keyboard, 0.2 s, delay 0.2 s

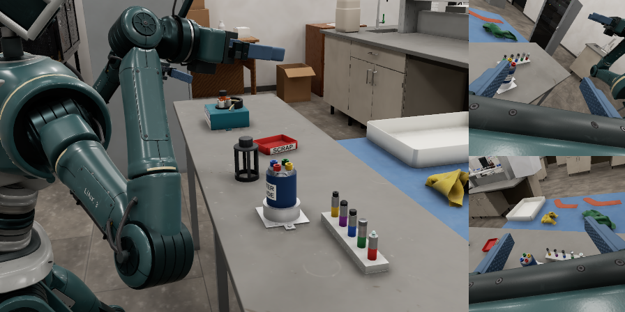R 28 103 793, 81 20 55, 55 3 -83, 110. L -168 211 1177, 71 14 -69, -65 -26 -72, 110. Base. Camera 553, -1 34 94, 100 4 0

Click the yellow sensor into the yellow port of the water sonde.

B 16 0 -5.7
